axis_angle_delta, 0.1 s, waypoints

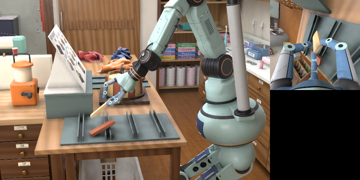R 478 213 126, 71 -5 -70, -70 8 -71, 31, tips 0 -19 143, 24 10 145, -23 9 145. Base. Camera 375 1690 633, -1 -95 -30, -100 1 0

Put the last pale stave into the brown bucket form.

position: 0.6 -3.7 3.9; rotation: 0.07 0.15 -0.99 36.8; gripper: 1.7; thumb: 0.0 0.0 0.0; index: -1.1 -0.2 -0.4; middle: 1.1 -0.2 -0.4
base: -0.1 0.0 0.0
